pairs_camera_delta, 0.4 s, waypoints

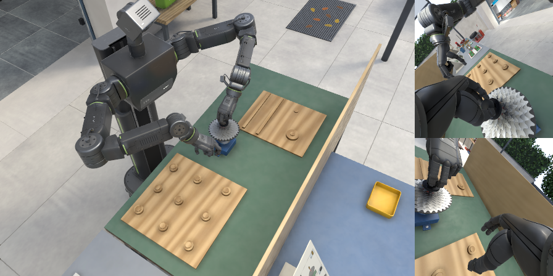R -2 55 1299, 4 62 78, 100 0 -5, 60, tips 12 3 105, 20 76 105, 5 76 105, -8 34 55, -18 33 50. L 71 -80 1431, 4 64 77, 56 -65 51, 15, tips 16 -25 104, 19 -54 105, 3 -52 105, -9 -36 47, -18 -35 43. Base. Camera 1259, -4 -62 -78

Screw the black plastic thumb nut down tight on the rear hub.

R: position x=-1 y=+0 z=+0 rotation rx=+0.0 ry=+0.0 rz=-0.1 grip=-1 thumb thumb_x=+0 thumb_y=+1 thumb_z=+0 index index_x=+0 index_y=+0 index_z=+0 middle middle_x=+0 middle_y=+0 middle_z=+0 ring ring_x=+0 ring_y=+0 ring_z=-1 little little_x=-1 little_y=+0 little_z=+0 | L: position x=-2 y=+0 z=-1 rotation rx=+0.3 ry=+1.2 rz=+1.5 grip=-15 thumb thumb_x=-7 thumb_y=-24 thumb_z=-10 index index_x=-1 index_y=+10 index_z=-3 middle middle_x=+1 middle_y=+10 middle_z=-4 ring ring_x=+0 ring_y=+0 ring_z=+0 little little_x=+0 little_y=+0 little_z=+0
